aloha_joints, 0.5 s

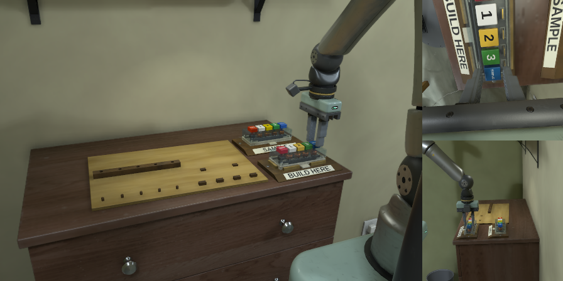R joints 23 14 14 122 -5 45 -97, 441 -71 70, 0 0 -100, 100 2 0, 30. Torso joints 563. Base. Camera -296 517 433, 86 -33 -38, -35 -94 2
[0.398, 0.247, 0.248, 2.124, -0.081, 0.779, -1.692, 0.27, 0.563, 0.000, 0.000, 0.000]

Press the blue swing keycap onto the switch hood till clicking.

[0.430, 0.010, 0.255, 2.179, 0.001, 0.953, -1.768, 0.27, 0.563, 0.000, 0.000, 0.000]
